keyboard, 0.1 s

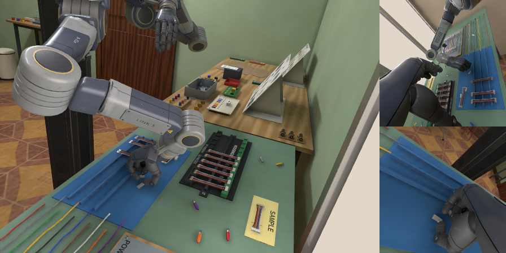R -73 476 594, -2 100 1, -85 -2 52, 7, tips 17 31 106, 18 63 108, 7 43 74, -10 40 66, -22 39 59. L -81 172 934, 1 97 -26, -6 26 96, 96, tips 15 12 123, 21 -106 124, 4 -106 125, -13 -107 122, -28 -104 102. Base. Camera 490, 5 44 90, 99 -12 0

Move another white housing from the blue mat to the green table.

R> f4 s1
